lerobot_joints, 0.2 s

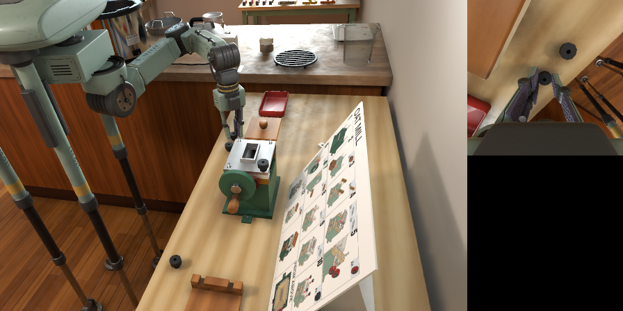R joints -71 98 76 130 -105 -95 -1, 581 27 32, 0 0 -100, -86 -50 0, 24. Torso joints 618. Base. Camera 750 -908 645, -15 79 -60, 99 12 -9
{"j1.pos": -70.6, "j2.pos": 98.1, "j3.pos": 76.2, "j4.pos": 129.7, "j5.pos": -105.2, "j6.pos": -95.0, "j7.pos": -1.0, "grip.pos": 20, "t1.pos": 617.7, "forward.pos": 0.0, "left.pos": 0.0, "turn_left.pos": 0.0}

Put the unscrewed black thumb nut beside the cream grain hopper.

{"j1.pos": -70.6, "j2.pos": 98.1, "j3.pos": 76.4, "j4.pos": 129.7, "j5.pos": -105.1, "j6.pos": -95.0, "j7.pos": -1.1, "grip.pos": 32, "t1.pos": 617.6, "forward.pos": 0.0, "left.pos": 0.0, "turn_left.pos": 0.0}
